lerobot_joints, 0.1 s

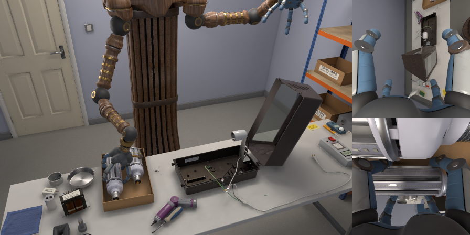R joints 60 31 -79 84 9 -99 65, 628 -426 60, -3 -39 -92, 66 -70 28, 132, tips 0 -78 179, 76 -1 179, -1 74 179, -74 0 179. L joints 94 85 -46 96 -60 97 -132, 523 597 807, 51 -51 -69, -78 -61 -13, 195, tips 0 110 179, 110 0 179, 0 -110 179, -110 0 179. Torso joints 654. Camera 1811 -452 1197, -79 26 -55, 31 95 1
{"right_j1.pos": 59.9, "right_j2.pos": 30.9, "right_j3.pos": -79.3, "right_j4.pos": 84.5, "right_j5.pos": 8.6, "right_j6.pos": -99.1, "right_j7.pos": 65.4, "right_grip.pos": 67, "right_thumb_x.pos": 0.0, "right_thumb_y.pos": -77.5, "right_thumb_z.pos": 178.9, "right_index_x.pos": 76.1, "right_index_y.pos": -1.2, "right_index_z.pos": 179.1, "right_middle_x.pos": -0.5, "right_middle_y.pos": 73.8, "right_middle_z.pos": 179.1, "right_ring_x.pos": -74.0, "right_ring_y.pos": 0.3, "right_ring_z.pos": 179.0, "left_j1.pos": 94.2, "left_j2.pos": 84.7, "left_j3.pos": -46.1, "left_j4.pos": 95.9, "left_j5.pos": -60.4, "left_j6.pos": 96.9, "left_j7.pos": -131.7, "left_grip.pos": 100, "left_thumb_x.pos": 0.0, "left_thumb_y.pos": 109.8, "left_thumb_z.pos": 178.8, "left_index_x.pos": 109.9, "left_index_y.pos": 0.0, "left_index_z.pos": 178.8, "left_middle_x.pos": 0.0, "left_middle_y.pos": -109.9, "left_middle_z.pos": 178.8, "left_ring_x.pos": -109.9, "left_ring_y.pos": 0.0, "left_ring_z.pos": 178.8, "t1.pos": 654.0}

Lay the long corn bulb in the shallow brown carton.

{"right_j1.pos": 59.8, "right_j2.pos": 30.8, "right_j3.pos": -79.1, "right_j4.pos": 85.7, "right_j5.pos": 8.3, "right_j6.pos": -100.4, "right_j7.pos": 65.8, "right_grip.pos": 67, "right_thumb_x.pos": 0.0, "right_thumb_y.pos": -77.3, "right_thumb_z.pos": 178.8, "right_index_x.pos": 75.1, "right_index_y.pos": -1.2, "right_index_z.pos": 179.1, "right_middle_x.pos": -0.5, "right_middle_y.pos": 72.8, "right_middle_z.pos": 179.1, "right_ring_x.pos": -72.0, "right_ring_y.pos": 1.4, "right_ring_z.pos": 179.0, "left_j1.pos": 94.3, "left_j2.pos": 84.7, "left_j3.pos": -46.1, "left_j4.pos": 95.9, "left_j5.pos": -60.4, "left_j6.pos": 96.9, "left_j7.pos": -131.7, "left_grip.pos": 100, "left_thumb_x.pos": 0.0, "left_thumb_y.pos": 109.8, "left_thumb_z.pos": 178.8, "left_index_x.pos": 109.9, "left_index_y.pos": 0.0, "left_index_z.pos": 178.8, "left_middle_x.pos": 0.0, "left_middle_y.pos": -109.9, "left_middle_z.pos": 178.8, "left_ring_x.pos": -109.9, "left_ring_y.pos": 0.0, "left_ring_z.pos": 178.8, "t1.pos": 654.0}
